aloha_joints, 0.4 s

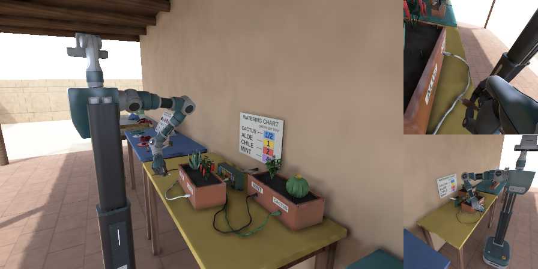R joints 33 84 -97 118 -96 66 75, 76 -345 69, -21 -28 -94, -79 61 0, 2, tips 18 34 106, 18 58 107, 7 45 63, -10 43 56, -22 41 51. Torso joints 892. Base. Camera -1113 142 626, 82 -52 -23, -54 -84 -1
[0.579, 1.475, -1.692, 2.068, -1.671, 1.151, 1.314, 0.02, 0.018, 0.034, 0.106, 0.018, 0.058, 0.107, 0.007, 0.045, 0.063, -0.010, 0.043, 0.056, -0.022, 0.041, 0.051, 0.892, 0.000, 0.000, 0.000]

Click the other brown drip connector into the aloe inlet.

[0.602, 1.379, -1.878, 2.126, -1.960, 1.168, 1.347, 0.00, 0.018, 0.038, 0.103, 0.020, 0.051, 0.104, 0.007, 0.045, 0.063, -0.010, 0.042, 0.056, -0.021, 0.041, 0.052, 0.892, 0.000, 0.000, 0.000]
